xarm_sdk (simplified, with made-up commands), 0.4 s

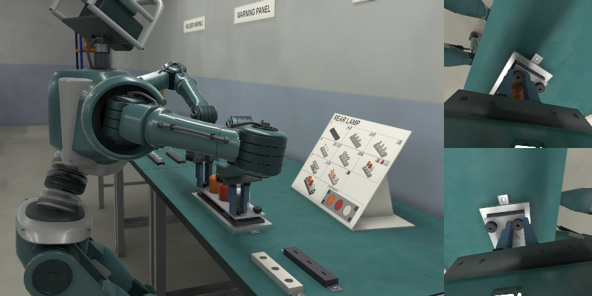R 337 -179 53, 0 0 -100, -99 -10 0, 21. L 338 85 53, 0 0 -100, 95 32 0, 21. Base. Camera -113 -1164 419, 37 91 -19, 93 -37 2
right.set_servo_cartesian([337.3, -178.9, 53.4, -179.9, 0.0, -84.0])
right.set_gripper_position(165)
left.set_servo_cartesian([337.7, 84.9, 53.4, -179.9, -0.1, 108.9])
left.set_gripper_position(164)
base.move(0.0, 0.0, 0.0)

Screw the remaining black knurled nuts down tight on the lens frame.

right.set_servo_cartesian([337.4, -178.8, 53.4, -179.9, 0.0, -140.1])
right.set_gripper_position(89)
left.set_servo_cartesian([338.4, 85.3, 53.4, -179.9, 0.0, 52.5])
left.set_gripper_position(89)
base.move(-0.1, 0.0, 0.0)
